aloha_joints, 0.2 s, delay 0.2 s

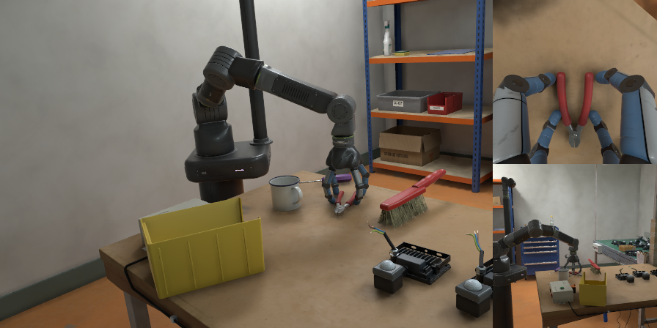R joints -16 59 52 80 131 -65 -133, 400 433 15, 0 0 -100, 88 48 0, 82, tips 0 -51 146, 54 0 146, 0 47 147, -46 0 147. Camera 1679 313 500, -95 -12 -28, -9 99 -11
[-0.284, 1.022, 0.913, 1.403, 2.295, -1.129, -2.316, 0.54, 0.000, -0.051, 0.146, 0.054, 0.000, 0.146, 0.000, 0.047, 0.147, -0.046, 0.000, 0.147]

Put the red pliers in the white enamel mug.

[-0.287, 1.023, 0.910, 1.401, 2.293, -1.132, -2.313, 0.51, 0.000, -0.047, 0.147, 0.045, 0.000, 0.146, 0.000, 0.045, 0.147, -0.045, 0.000, 0.147]
